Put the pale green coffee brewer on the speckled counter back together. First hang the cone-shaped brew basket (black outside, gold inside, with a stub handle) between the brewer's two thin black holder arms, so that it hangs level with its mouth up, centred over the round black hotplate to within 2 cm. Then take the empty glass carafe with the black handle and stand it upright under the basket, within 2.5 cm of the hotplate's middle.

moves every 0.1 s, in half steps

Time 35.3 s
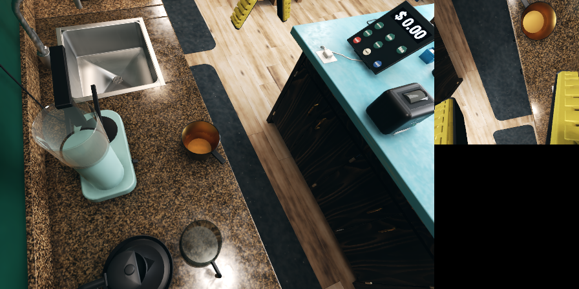C562 R533588379500600500407500464092e524531435

hold
R499512498497500499500
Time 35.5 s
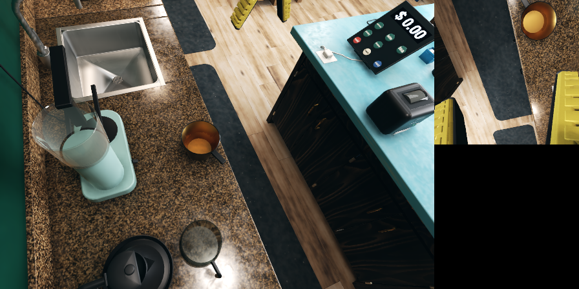C562 R533588379500600500407500464092e524531435

R499536498495500498500e480542504
R495562498494502496500
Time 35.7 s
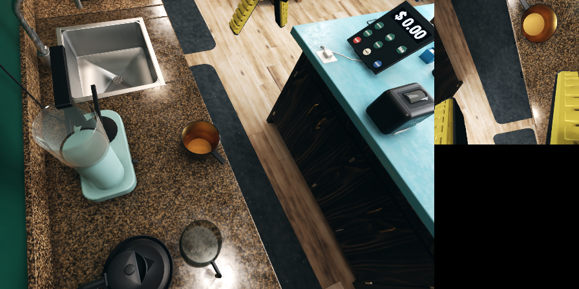C562 R533593379501600498407500464092e522535435

R491580493491506493500
R482588488486512491500e459594516
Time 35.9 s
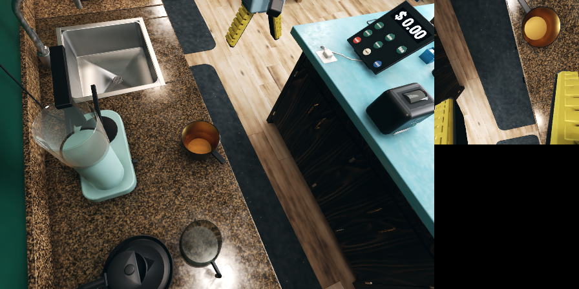C562 R532599378502600495406500466092e519545436

R470588480485520489500
R458582471485526489460e451566517
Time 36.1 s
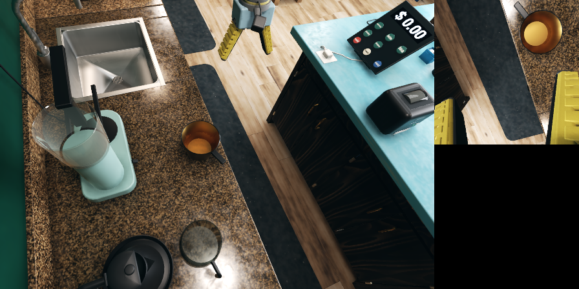C562 R528611375506599489403503475092e514553437

R451580468486534486500
R439580466485542484500
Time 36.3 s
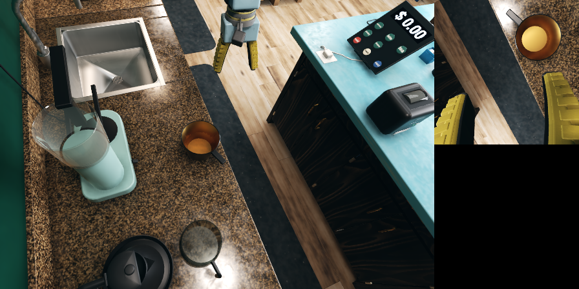C562 R524617372508599485401506484075e509559438

R437580471487546484500
R438578479491546482500
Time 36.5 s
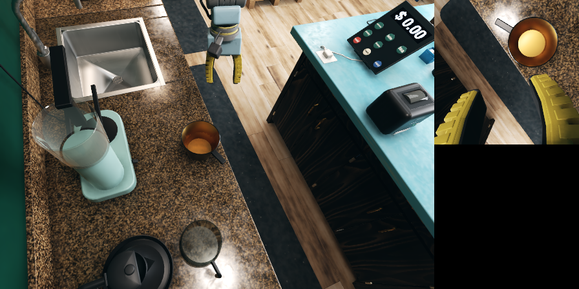C562 R517626369511597480401511501053e505568439

R445574485491546482500
R450576494493548483500
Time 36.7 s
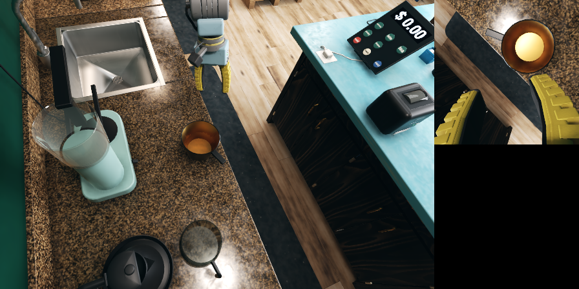C562 R510636367514596474404520522053e501576441

R455578501495548483500e481590527
R458582508496546480500e485596532
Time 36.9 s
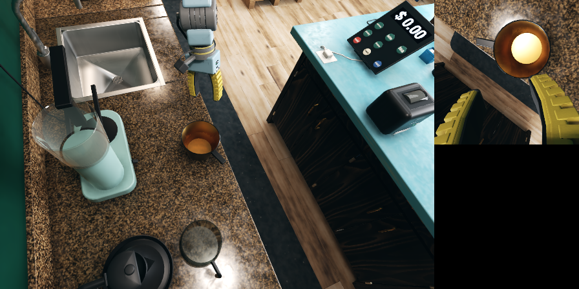C562 R505645368516594471411526538053e498585443

R462580513496546480500e493596535
R465578516496546480500e497594536
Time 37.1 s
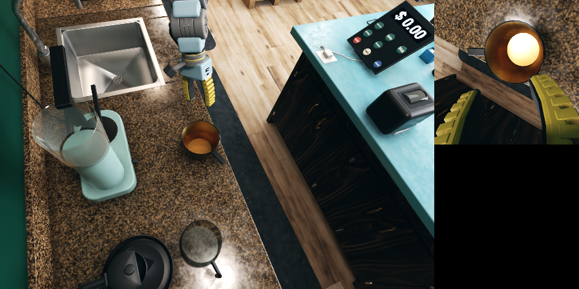C562 R501653369518593467421533552053e497595446

R471580520498546479500e501590536
R478574520498544479500
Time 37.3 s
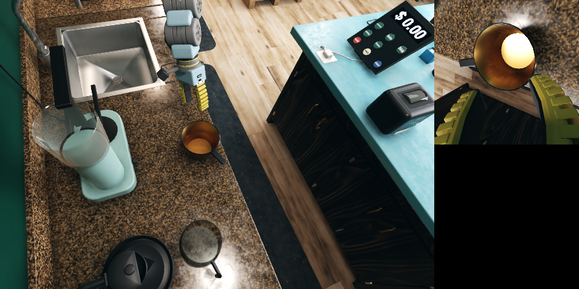C562 R498661371519591464434539564053e497604450

R484564519498540479500
R487554516499534481500
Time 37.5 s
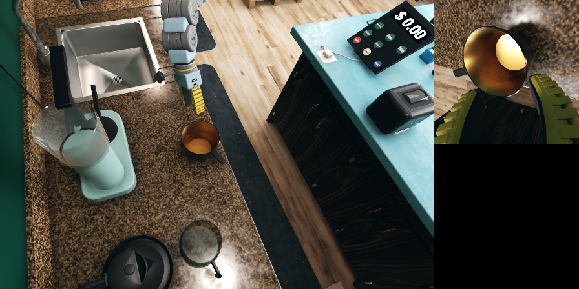C562 R496668373521590461448544573053e497612453

R489540511497526486500
R497530508496516489500
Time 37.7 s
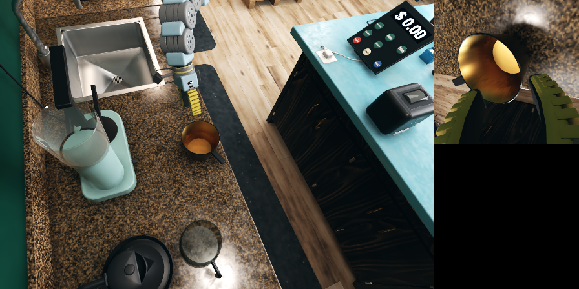C562 R496672374522588458456547577053e497616456

R500518504497508493500
hold
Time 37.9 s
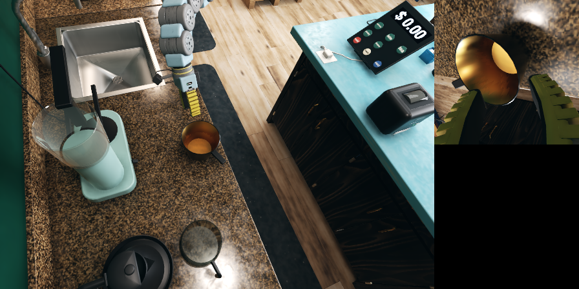C562 R495673375523587457459549577053e497619457

hold
hold
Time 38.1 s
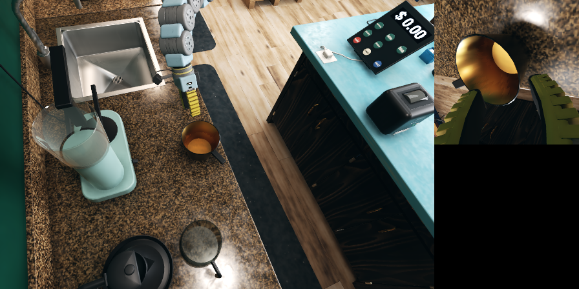C562 R495673375523587457459549577053e497619458

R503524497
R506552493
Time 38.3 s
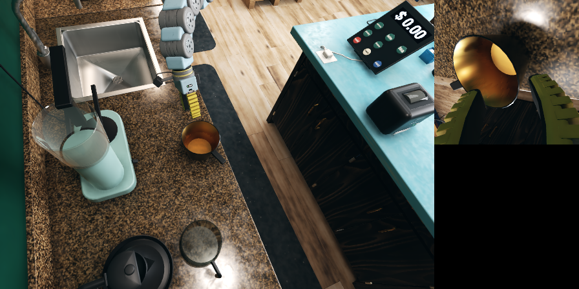C562 R496677374523587457459549577053e496619457

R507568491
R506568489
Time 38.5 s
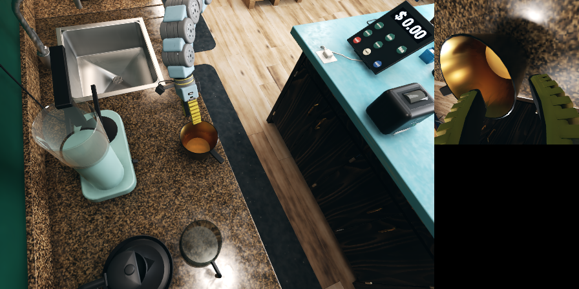C562 R497685373523587457459549577053e495620456

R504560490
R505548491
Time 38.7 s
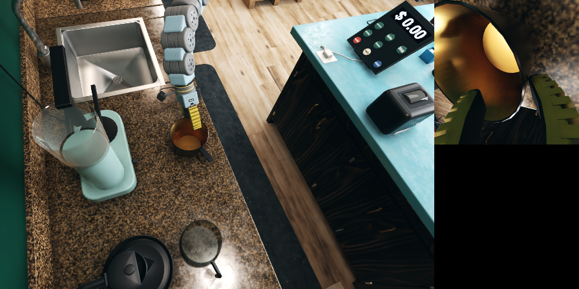C562 R497690372523587457459549577053e492619454

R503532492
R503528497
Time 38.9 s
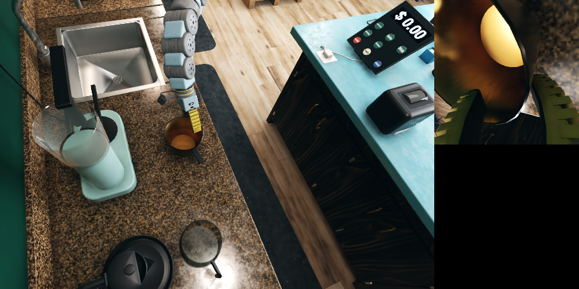C562 R498694371523587457459549577053e491618452

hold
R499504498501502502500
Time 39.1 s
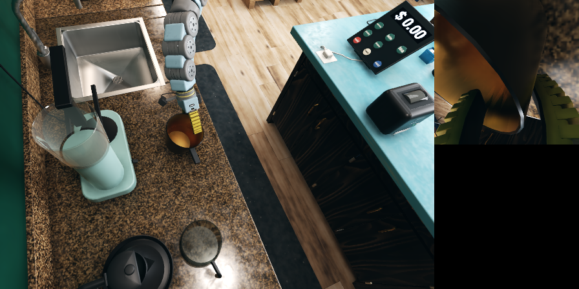C562 R498696371523587457459549577053e491618451

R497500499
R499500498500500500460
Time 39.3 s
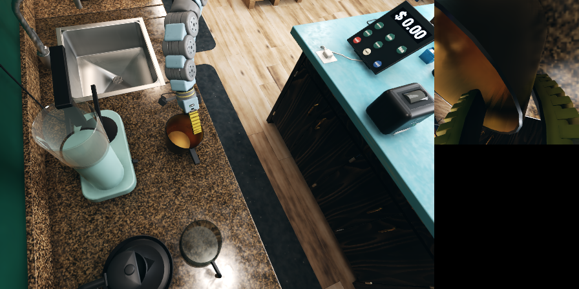C562 R498696371522587457460549577053e491617451

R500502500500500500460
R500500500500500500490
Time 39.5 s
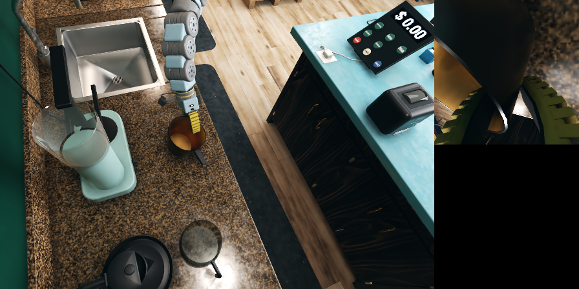C562 R498696371523587457460549577023e491617451

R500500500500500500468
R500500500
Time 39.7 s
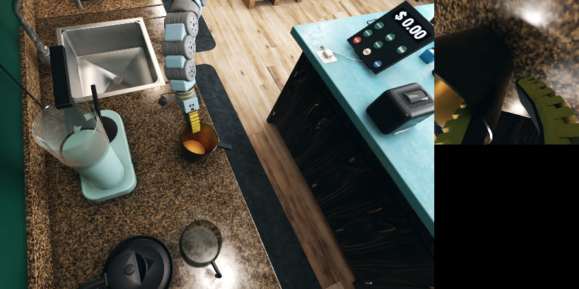C562 R498696371523587457460549577021e491617451

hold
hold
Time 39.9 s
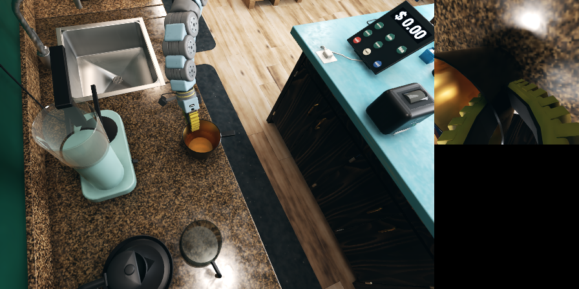C562 R498696371523587457460549577003e491617451

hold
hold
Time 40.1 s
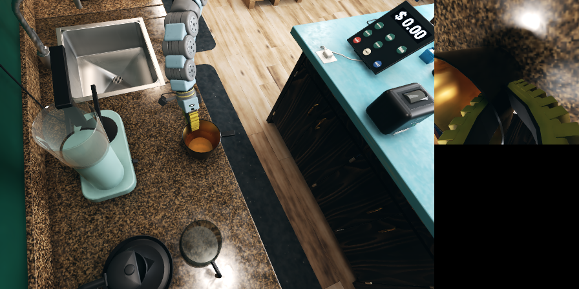C562 R498696371523587457460549578002e491617451

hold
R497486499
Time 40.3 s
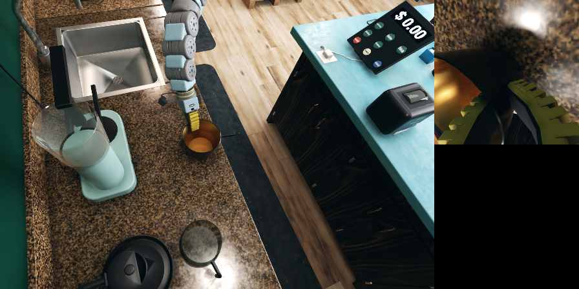C562 R498695371523588457459548578002e491617451

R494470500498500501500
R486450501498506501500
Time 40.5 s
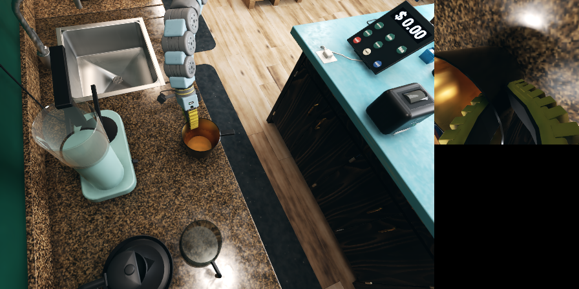C562 R497691371522588457459548578002e491617452

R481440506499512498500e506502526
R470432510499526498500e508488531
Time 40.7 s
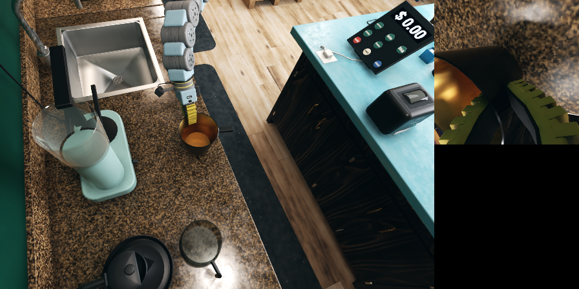C562 R494684372519587455465549580002e493618455

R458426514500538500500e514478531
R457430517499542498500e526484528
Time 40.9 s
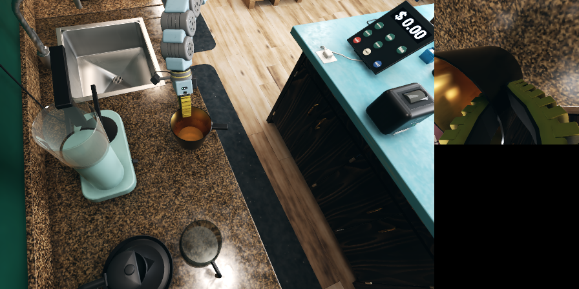C562 R491678373513587453474548584002e495616459

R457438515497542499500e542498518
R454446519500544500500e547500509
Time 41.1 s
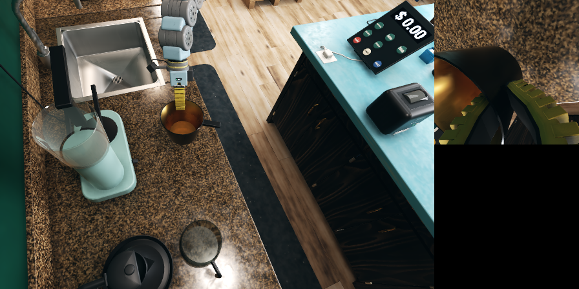C562 R486671375507587451488550586002e499616462

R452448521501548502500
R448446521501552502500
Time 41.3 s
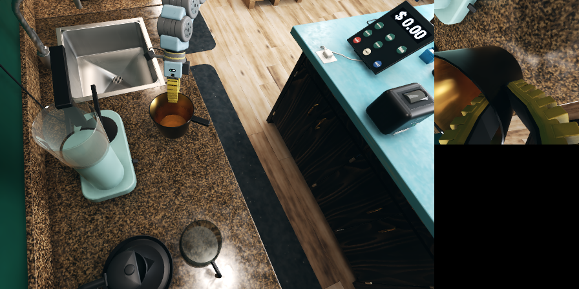C562 R479663379496587451508550586002e504615462

R447448523501552502500
R444446522501552502500
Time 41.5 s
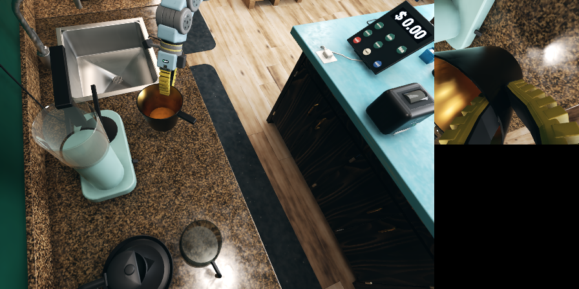C562 R474659381488587452521550584002e508615462

R442444521500552500500
R438442518502550499500e491466484
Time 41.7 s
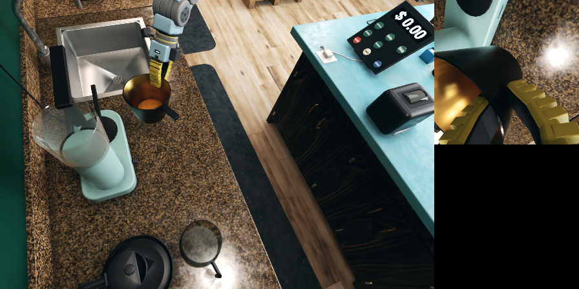C562 R466651384478587456541549577002e508612460

R441446519503546501500e487462484
R444448516501542502500e486466486
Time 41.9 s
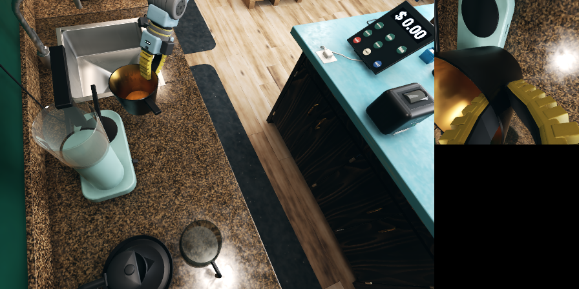C562 R460646386470587461553549569002e507608459

R452454515498536501500e484472487
R461458511500528500500
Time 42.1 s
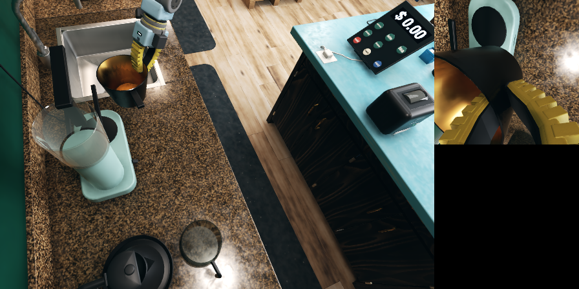C562 R455641388466587465562549561002e505605457

R473470509500520500500
R483478505501512502500
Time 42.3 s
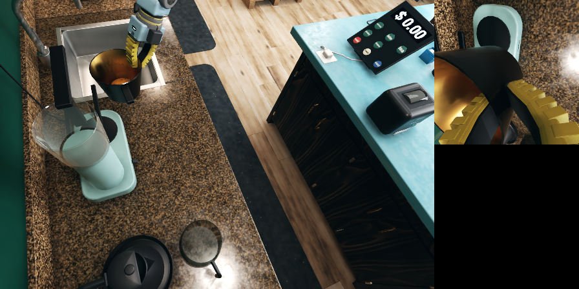C562 R452638389463587467566549557002e503603456

R492488501
hold
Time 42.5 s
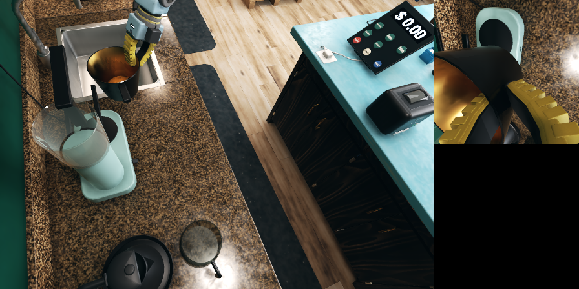C562 R452637389463587468566549557002e502601455

R500500500498500501500
hold
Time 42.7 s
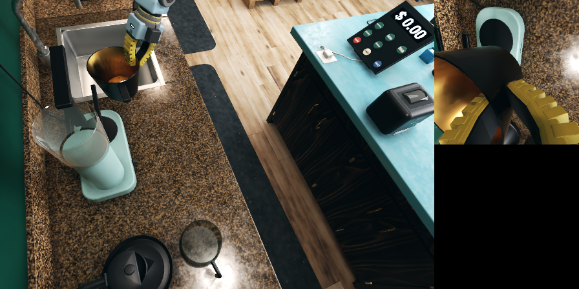C562 R452637389463587468566549557002e502602455

R492500497
R472498490500496500500
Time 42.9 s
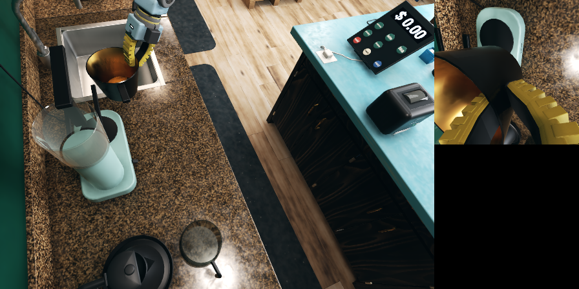C562 R450637388463587468566549557002e502602455

R449496486499486498500
R429496483499476496500
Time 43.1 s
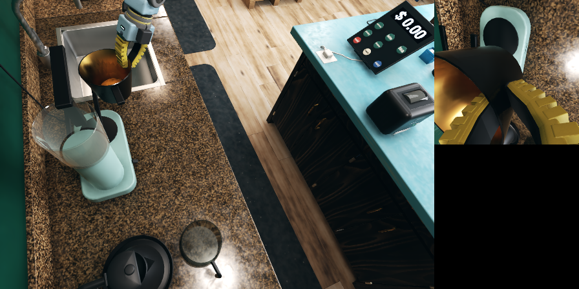C562 R444637386466588466562548562002e495600455

R413496483499468498500
R409496482497464499500
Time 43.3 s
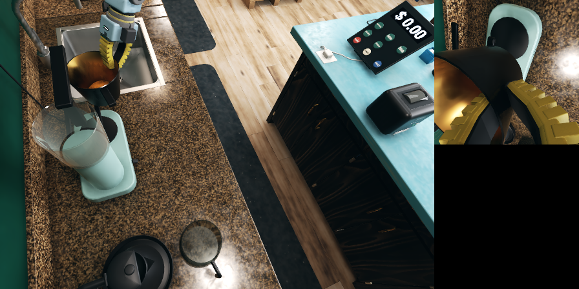C562 R435638384470588464554547570002e482596456

R418498483497470499500
R429496483497482499500
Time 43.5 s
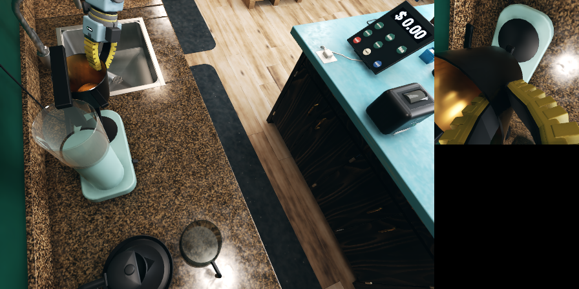C562 R426638382474588461548547574002e470591458

R444496484496492500500
R463502489
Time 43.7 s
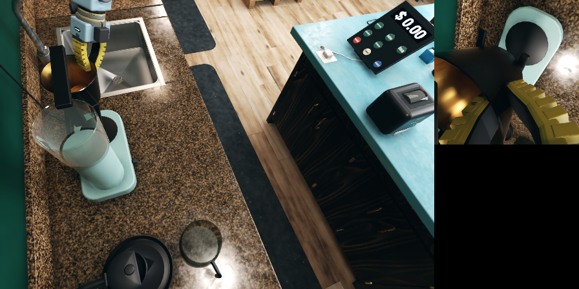C562 R420638380476588460546547575002e462585458

R483508494
R492510497
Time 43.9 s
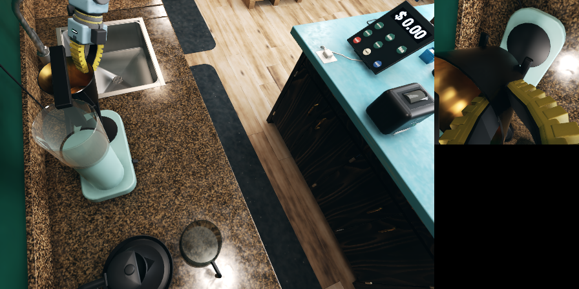C562 R419639380475588459546548575002e460583458

R499510498498498501514
R502508499
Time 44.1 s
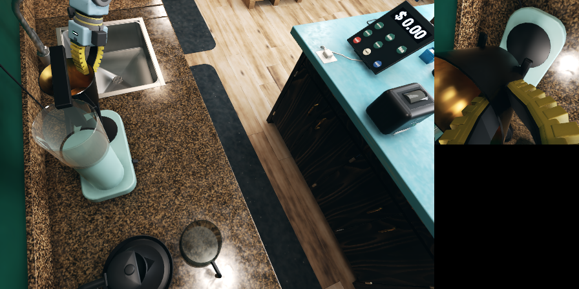C562 R419640380476588459546548575002e460584458

R499500498500500500500
hold
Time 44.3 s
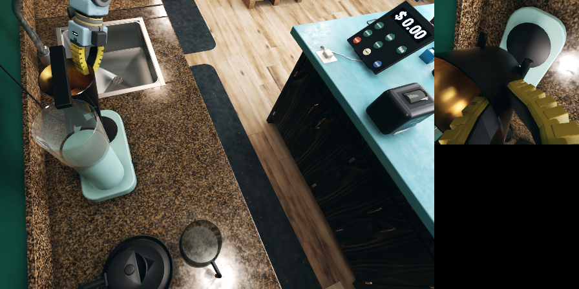C562 R419640380476588459546548575002e460584458

hold
hold
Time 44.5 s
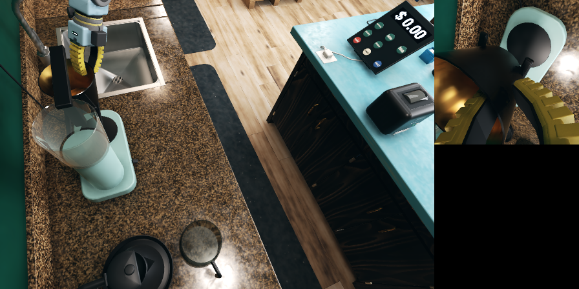C562 R419640380476588459546548575021e460584458

hold
hold
hold
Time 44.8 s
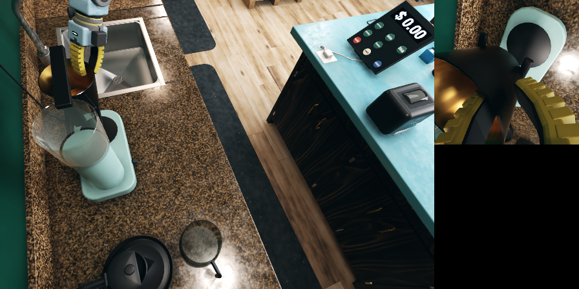C562 R419640380476588459546548575021e460584458

hold
R502480506
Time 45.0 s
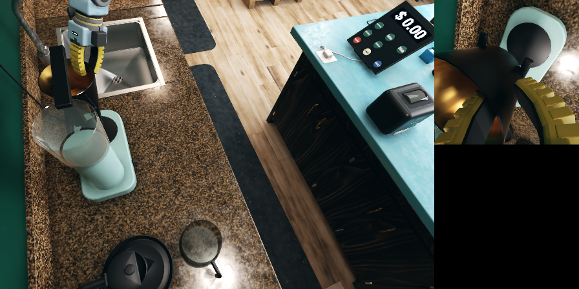C562 R419640380476588459546548575021e460584458

R504460511
R507446512e506488510
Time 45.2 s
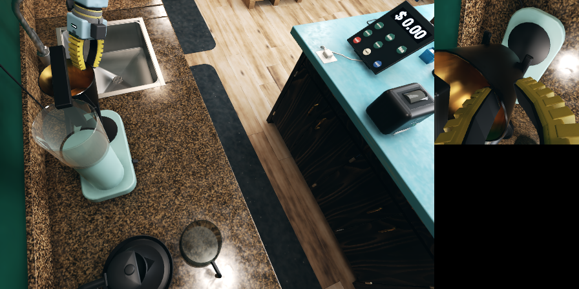C562 R420635381476588459546548575021e461584459

R512446515e507486508
R529458525e526508511
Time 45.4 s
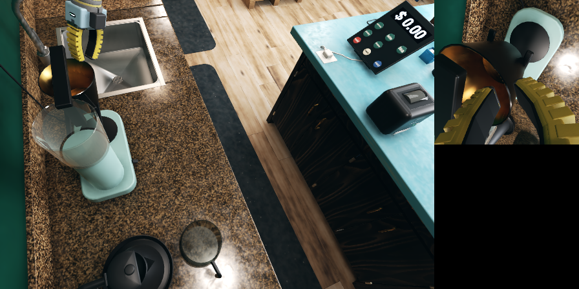C562 R422628383475588458546548575021e462583460

R548478535504500499500
R572500519505500496500
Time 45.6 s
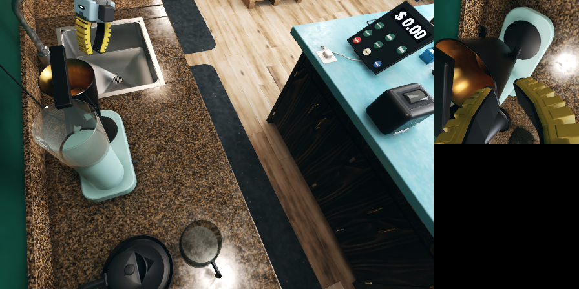C562 R428626387476588459546548575021e468586461

R595520486507500495531
R608536468509500494500
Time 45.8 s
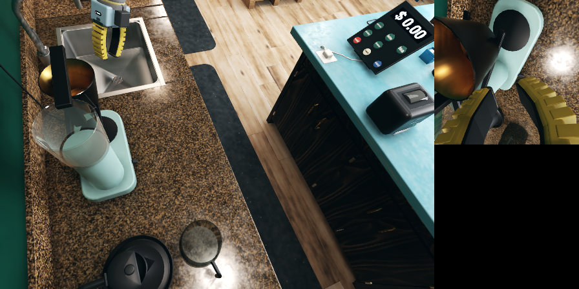C562 R439630385478589461547545576034e476589459

R607544462509500494500
R595558462511492496500e536502471
